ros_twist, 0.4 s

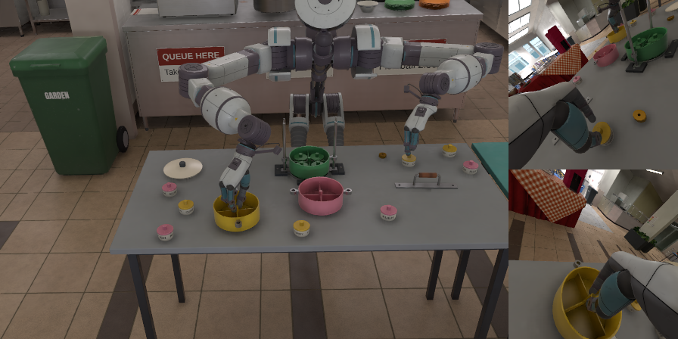R 945 -336 56, 4 -3 -100, 77 -64 5, 0, tips 22 43 153, 25 70 155, 9 54 80. L 616 297 69, 5 -2 -100, -87 50 -5, 11, tips 22 -36 153, 23 -80 155, 8 -54 93. Camera 2251 -185 1001, -85 -6 -53, -4 100 -4

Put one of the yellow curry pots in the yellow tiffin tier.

right_twist: {linear: {x: -0.058, y: 0.072, z: 0.120}, angular: {x: 0.00, y: 0.00, z: 0.33}}
right_gripper: {position: 0.000}
right_thumb: {thumb_x: 0.000, thumb_y: 0.000, thumb_z: 0.000}
right_index: {index_x: 0.000, index_y: 0.000, index_z: 0.000}
right_middle: {middle_x: 0.000, middle_y: 0.002, middle_z: -0.001}
left_twist: {linear: {x: 0.000, y: 0.000, z: 0.000}, angular: {x: 0.00, y: 0.00, z: 0.00}}
left_gripper: {position: 0.011}
left_thumb: {thumb_x: 0.000, thumb_y: 0.000, thumb_z: 0.000}
left_index: {index_x: 0.000, index_y: 0.000, index_z: 0.000}
left_middle: {middle_x: 0.000, middle_y: 0.000, middle_z: 0.000}
